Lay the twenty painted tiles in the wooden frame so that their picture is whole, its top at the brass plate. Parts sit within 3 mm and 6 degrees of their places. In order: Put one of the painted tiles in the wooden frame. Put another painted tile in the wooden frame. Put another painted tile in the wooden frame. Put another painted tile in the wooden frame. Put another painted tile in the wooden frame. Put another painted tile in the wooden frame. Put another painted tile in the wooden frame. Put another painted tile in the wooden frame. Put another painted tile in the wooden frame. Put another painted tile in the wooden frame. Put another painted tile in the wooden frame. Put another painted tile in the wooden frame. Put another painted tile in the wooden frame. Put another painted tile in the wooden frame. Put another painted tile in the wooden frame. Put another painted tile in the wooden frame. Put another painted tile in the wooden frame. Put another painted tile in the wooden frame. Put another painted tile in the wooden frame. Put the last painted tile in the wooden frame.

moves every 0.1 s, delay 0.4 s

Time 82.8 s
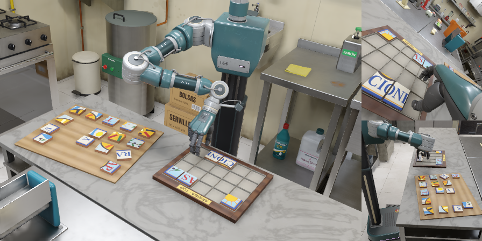C531 R532706551500600499442499419062t515508624i524585625m507585626r490541566l479539560e470644586

R438496512500498500500e473484571
R439498516500498501500e480486572
R440498520500498501500
R442499525
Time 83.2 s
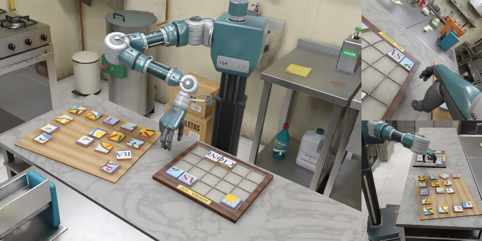C531 R505703553500600499444499417062t515508624i524585625m507585626r490541566l479539560e451635609

R443499529500499500500
R446500533500498500500
R448500537
R451501541500498501500
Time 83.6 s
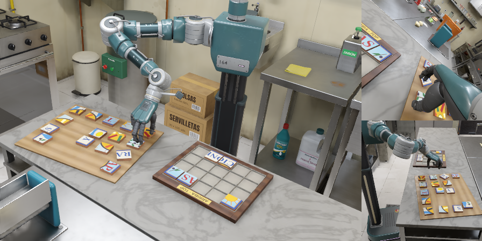C531 R478702561499600500447499415062t515508624i524585625m507585626r490541566l479539560e442629639

R454502544e523498559
R457503546500498500500e524498553
R459504548500498500500e525496546
R460505550500498500500
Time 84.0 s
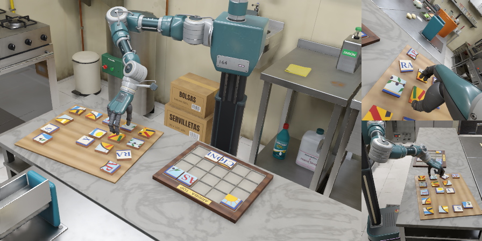C531 R458702573500600500449499414062t515508624i524585625m507585626r490541566l479539560e445627669

R462507550501498500500
R467508544
R474509536500499501500e511490513
R483509525500499501500e505494505
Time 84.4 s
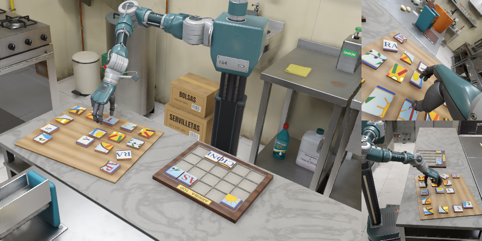C531 R436704596500600499451499413062t515508624i524585625m507585626r490541566l479539560e455625692

R491510515e501498501
R496506506500499500500
hold
hold
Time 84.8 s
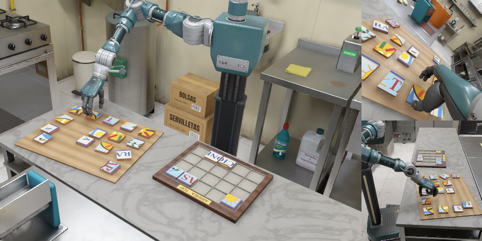C531 R423707614499600499453499412062t515508624i524585625m507585626r490541566l479539560e463620701

hold
hold
hold
R502500499
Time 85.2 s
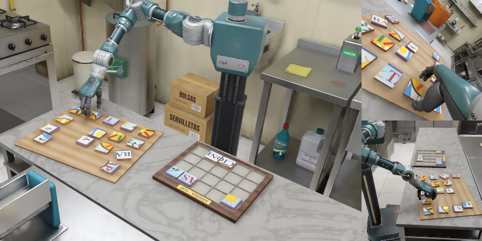C531 R421709617499600499454499411062t515508624i524585625m507585626r490541566l479539560e463619702

R503500498
hold
R502500499
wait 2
R502505499501500500500
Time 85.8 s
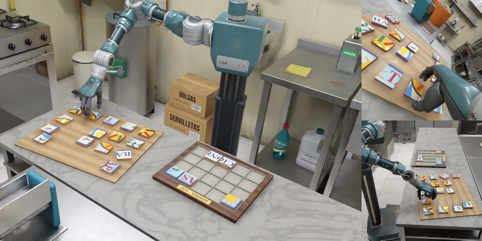C531 R421709616499600499454499411062t515508624i524585625m507585626r490541566l479539560e463619702

R503511499
R503512499
R502509499
R502505499
hold
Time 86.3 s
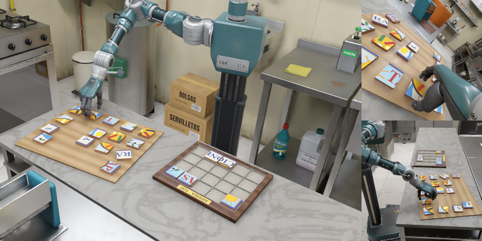C531 R421711616499600500454500411062t515508624i524585625m507585626r490541566l479539560e462619701

hold
R502501500t500501500i500498500m500498500
R502502500500500499500t500507500i500493500m500493500
Rt500501500i500497500m500496500
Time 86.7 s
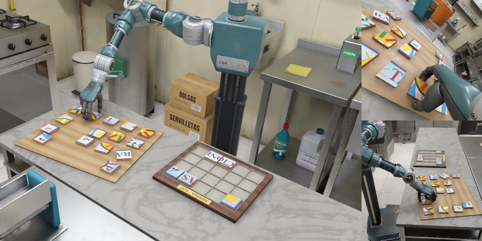C531 R422715616499600500454500411062t515508624i524585625m507585626r490541566l479539560e461620700

R501500499t500506500i499498500r500500499l500500499
Rt500501500i500498500m500498500r500499500l500501500
Rt500504500i500495500m500495500l500501500
Rt500499500
R502499500t500505500i500499500m500499500
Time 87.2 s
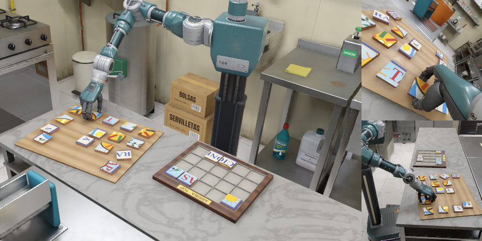C531 R422715616500600500454500411054t515512624i524581625m507581626r490541566l479539560e461620699

R502497500t500512499i499498500m500498499r500501498l500500498
R502492500t501518498i499496499m500495498r500500497
R503487499t501515498i499494499r500500497l501500497
R509484495500496500500t501515498i500491499m499491498r500500497
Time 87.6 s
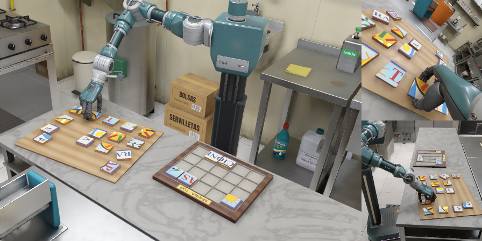C531 R421715616500600500454500411052t515511625i524578626m507578626r490540566l479540559e460620699

R518483489500493500500r500500497l501501498e502499502
R529484481500489500500r500500497l500500498e501500502
R539486474500486500500e497502497
R549490469500484500500i499492499r500500497l500500498e492502490
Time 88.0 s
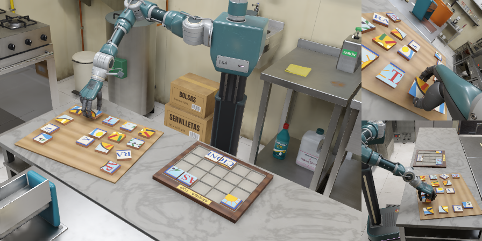C531 R422711616500600500454500411049t515515624i523580625m507579625r490540563l479540557e462619700

R554491465500482500500e488506484
R557494464500481500500r500501498l500501498
R557495464500481500500
R557496464500481500500
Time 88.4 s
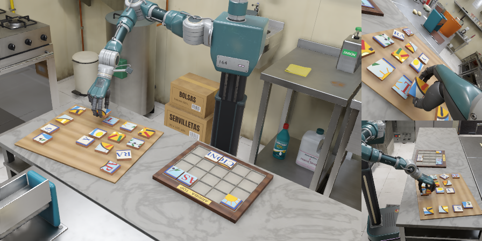C531 R435705607500600500471500404049t515515625i524579625m506579625r491540560l479540554e462619701

R557497464500481499500m500492498r499501499l500501499
R557498464500482499500
R557498464500482500500
R557499464499481500500r500501499l500500499
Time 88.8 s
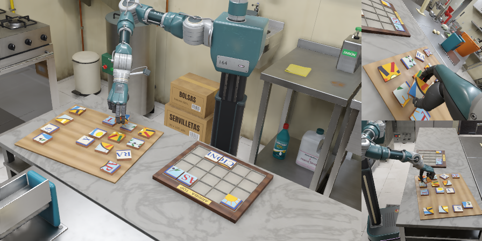C531 R456703594500600500495500400049t515515625i523579625m506579625r491541558l479541552e456622692

R558500465499481500500e487514439
R557501465500481500500e492512433
R556501465500481500500e497510432
R557502466499481500500e504510431
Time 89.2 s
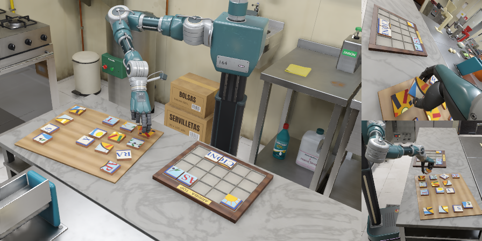C531 R482702576500600501526501403049t515515625i523579625m506579625r490541557l478542552e446627673

R557503466499481500500
R557505466500482500500
R555506466500482499500
R548507471499484499500
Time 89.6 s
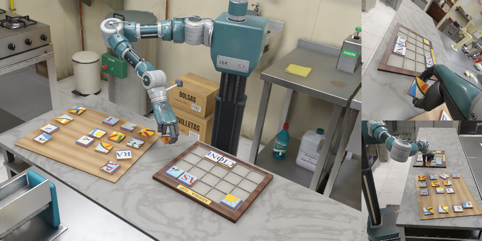C531 R506703560500600501552501415049t515515625i523579625m506579625r490542556l478542551e442632644

R538508478499487500500e522506459
R525509486499491500500e516503473
R515509492499494500500
R507506497
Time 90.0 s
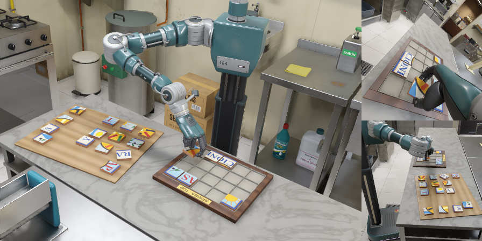C531 R529705544500600501573500432049t515515625i523579625m506579625r490542556l478542551e449637614

hold
hold
hold
hold
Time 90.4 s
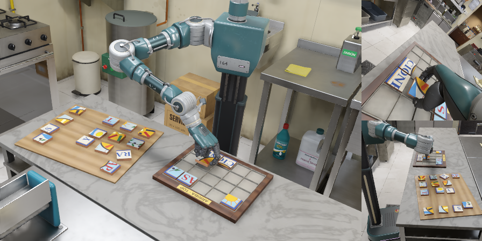C531 R539709539500600500581500442049t515515625i523579625m506579625r490542556l478542551e456639600

hold
R501499502
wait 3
R502501502t500513498i500493499m500493499r500501500
R503503504t500511498i500494499m500494499
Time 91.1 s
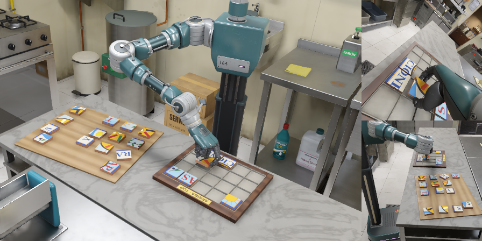C531 R539709539500600500581500442049t515515625i523579625m506579625r490542556l478542551e457639600

R503505504m500495499
R502506502t500510499i499495500
R502507501i499496500
R502507501t500509499
Rm500496499
R501501500t501509499
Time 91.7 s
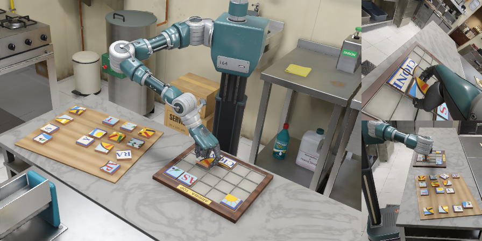C531 R539711540500600500581500442050t515514624i524579625m506579625r490543556l478542551e457640600

Rl501500501
hold
Rt500506500i500497500m500497500
R502500501t500502500i500499500m500499500l500500499
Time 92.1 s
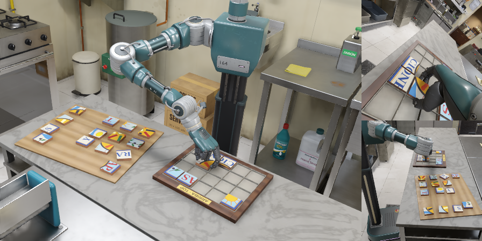C531 R539713540500600500581500442050t515514624i523579625m506579625r490543556l478542551e457642600

Rt500499500i500501500m500501500
Rt500499500i500501500m500501500
Rt500498500i500502500m500502500
Rt500498500i500503500m500503500
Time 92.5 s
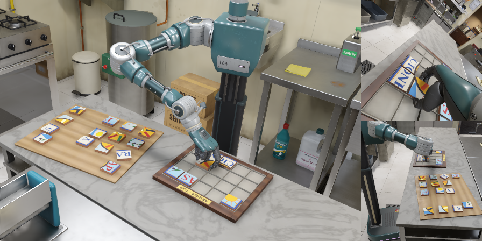C531 R539713540500600500581500442051t515514624i523579626m506579626r490543556l479542551e457642600

Rt500496500i500505500m500505500r500499502l500499501
Rr500498503l500498505
Rr500497504l500499504
R502499500r500499506l501498504
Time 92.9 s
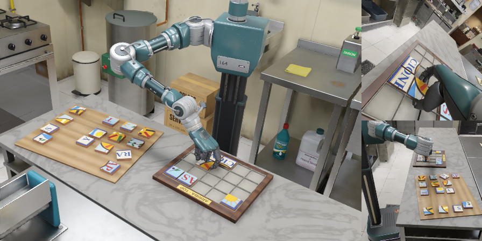C531 R539714540500600500581500442054t515512624i523581626m506581626r490543556l478542550e457642600

R502493500501501500500l501499504
R500487501r500500504l501499504
R494484504500500500500
R486484507r500500502
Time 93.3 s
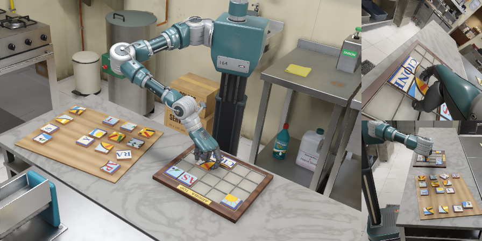C531 R539714540500600500581500442062t515508624i523585626m506585626r490540560l478540555e457642600

R473486512500499500500
R463489516500498500500l500500501
R454491519500498500500e479487542
R448492521500498501500
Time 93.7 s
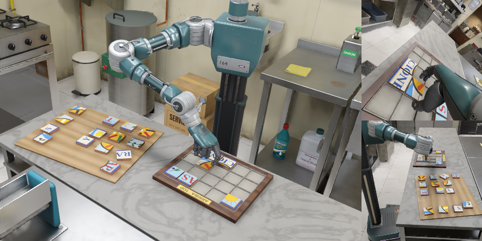C531 R537708540500600500581500441062t515508624i523585626m506585626r490540565l479539559e456639601

R446494522501497501500
R446495522501497500500
R445497522500498500500
R445498522500498500500
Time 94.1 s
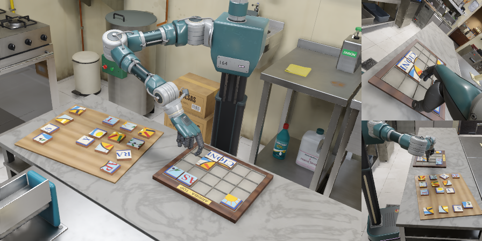C531 R523704546500600500582500443062t515508624i523585626m506585626r490540566l479539560e448635615

R445499522501497501500
R446500523501497501500
R446501522500497500500
R445502522500497500500
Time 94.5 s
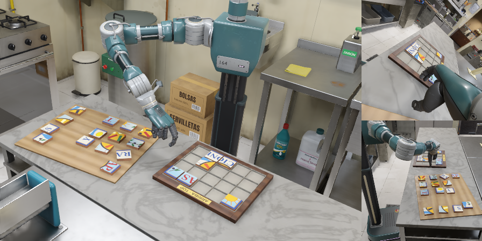C531 R499702556500600500584500446062t515508624i523585626m506585626r490540566l479539560e443632637

R445503522
R445504522500498501500e501496514
R446505522500497501500e501497509
R447506521501497501500e500499502
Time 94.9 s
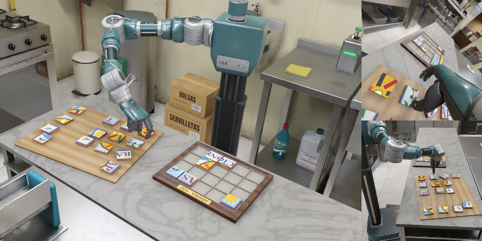C531 R472702567501600500586500449062t515508624i523585626m506585626r490540566l479539560e442631652

R455509519501498500500e500501498
R465509515
R478510510500499501500
R488509506
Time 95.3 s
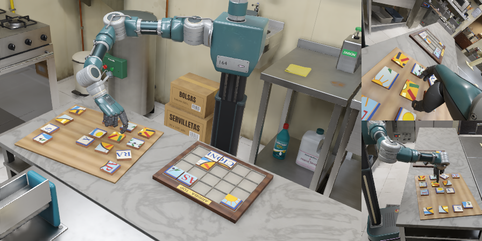C531 R450704575500600500588500452062t515508624i523585626m506585626r490540566l479539560e443630659

R496506503
R500502501
hold
hold
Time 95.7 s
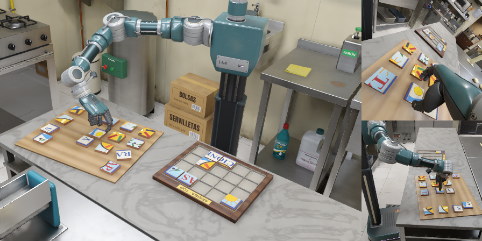C531 R434708582500600500589500454062t515508624i523585626m506585626r490540566l479539560e443630658

R500505499500499500500
R499512498
R500512499
R501508500
hold
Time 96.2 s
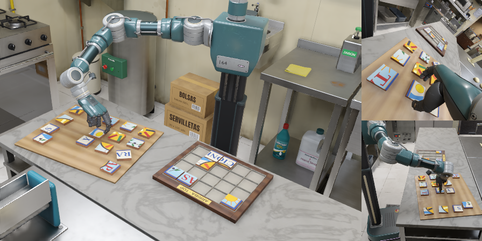C531 R433710583500600500589500454062t515508624i523585626m506585626r490540566l479539560e443631657

hold
R501499501
hold
Rt500503500i500498500m500497500
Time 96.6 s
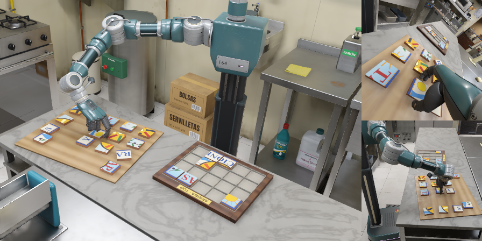C531 R432714582500600500589500455062t515508624i523585626m506585626r490540566l479539560e443632655

R502500501t500508500i500492500m500491500
R502501501t500501500i501500500m500499500
Rt501506500i500498500m500498499r500500499l500501499
R501500500t501510499i500497500m500496499r500500497l501500497
Rt501516498i499492499m500492498l501500497
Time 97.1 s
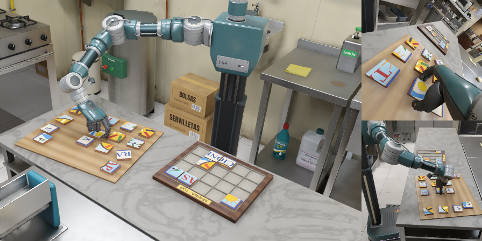C531 R432715582500600500589500455059t515510624i523584626m506584626r490540566l479539560e443632655

Rr500500497l501500497
Rt500514498i499492499m500491499r500500497l501500497
R502498501
R502496501r500500497l500500498
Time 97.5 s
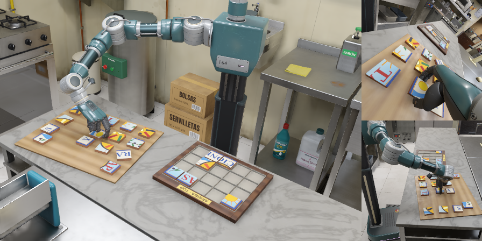C531 R432715582500600500589500455051t515515624i524581626m506581625r490540565l479539559e443633655

R501491501t501514498l500500498
R502487500r500500497
R509484497500503500500r499501498l500501498
R518483493500507500500
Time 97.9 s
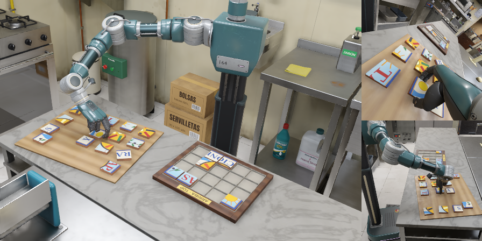C531 R432715582500600500589500455049t515515624i523580625m507580625r491540561l480539555e443633655

R530485487500510500500
R540487482500513500500i500493499r500501499l500501499
R549490479500516500500
R554491476499519500500
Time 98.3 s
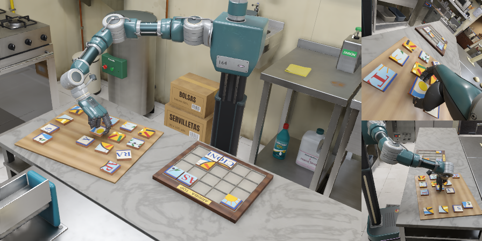C531 R434710581500600500588500452049t515515624i523580625m507579625r490541558l479540552e443631657

R557493475499519500500m499492498r500501499l500501500
R558494475500519500500e497498489
R556495475500519500500
R554495476499518500500
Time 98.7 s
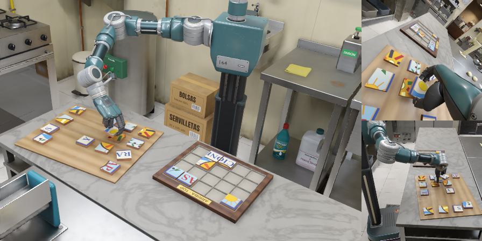C531 R452705573500600501576501435049t515515624i524580625m507579625r490542557l478541551e443630661

R553497478499518500500
R553498477500518499500e500512465
R554498476500519499500e503519458
R556498475499520500500e507522450
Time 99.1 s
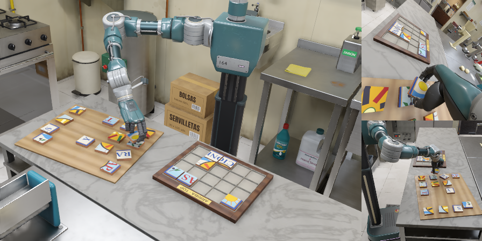C531 R475703561499600500555501417049t515515624i524579625m506579625r490542556l478542551e442629656

R557498474499520500500e513521441
R557499473499520500500e520523436
R557500473499520500500e528524434
R557500474499519500500e536525435
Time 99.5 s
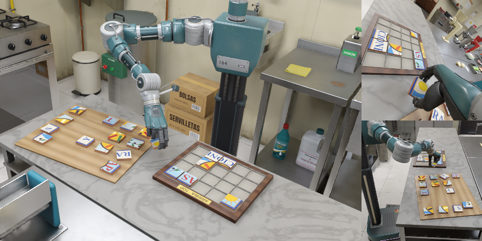C531 R495702552500600501535501406049t515515624i524579625m506579625r490542556l478542551e442634641

R558501475499519500500e544522436
R558502475500519500500e552519439
R558502475500519500500e559519445
R558503475500519500500e562513451
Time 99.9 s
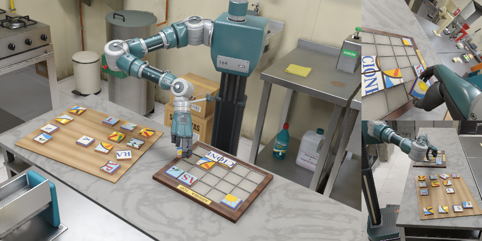C531 R522702539500600500503500400049t515515624i524579625m506579625r490542556l478542551e451644613

R558504476499519500500e567506456
R557505475499519501500e570505464
R552507478500517500500e566507474
R543508482500514500500
